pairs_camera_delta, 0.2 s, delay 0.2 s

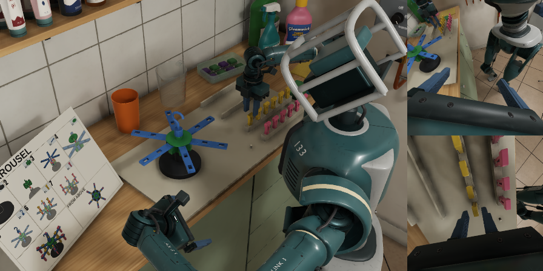R 166 -89 1686, 1 78 63, 73 43 -54, 29. L -23 210 1178, 53 8 84, 48 79 -38, 110. Base. Camera 1091, 0 -78 -63

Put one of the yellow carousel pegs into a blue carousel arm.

R: position x=-1 y=+13 z=+9 rotation rx=+0.0 ry=+0.0 rz=+0.0 | L: position x=+0 y=+0 z=+0 | base forward=+0 left=+0 turn_left=+0.0
